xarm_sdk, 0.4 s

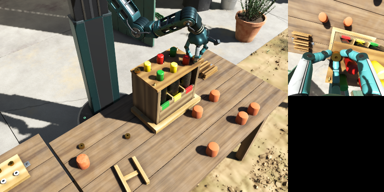R 486 308 294, 0 0 -100, -10 -99 0, 26, tips 0 -21 152, 19 11 152, -18 10 152. Base. Camera 1212 -408 1037, -60 35 -72, 51 86 0
arm.set_servo_cartesian([486.1, 308.0, 294.1, 179.9, -0.2, -5.9])
arm.set_gripper_position(150)
arm.move_thumb(0.0, -21.4, 151.5)
arm.move_index(18.9, 10.9, 151.8)
arm.move_middle(-18.0, 10.4, 151.5)
base.move(0.0, 0.0, 0.0)

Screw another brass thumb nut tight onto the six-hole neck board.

arm.set_servo_cartesian([487.2, 308.1, 294.5, 180.0, -0.3, 8.3])
arm.set_gripper_position(43)
arm.move_thumb(0.0, -12.3, 148.0)
arm.move_index(6.0, 3.0, 145.3)
arm.move_middle(-5.8, 3.3, 146.0)
base.move(-0.1, 0.0, 0.0)
